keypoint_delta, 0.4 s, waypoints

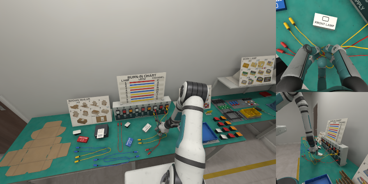R 194 921 518, -35 91 21, 93 33 13, 20, tips 0 -16 146, 16 -5 147, 10 14 147, 12 -17 93, -16 -5 146. Base. Camera 1010, 0 64 77, 100 0 0

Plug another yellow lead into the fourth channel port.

R488512488470481486455486496t500500500i500500500m499499500r500499500l500500500 B500500500
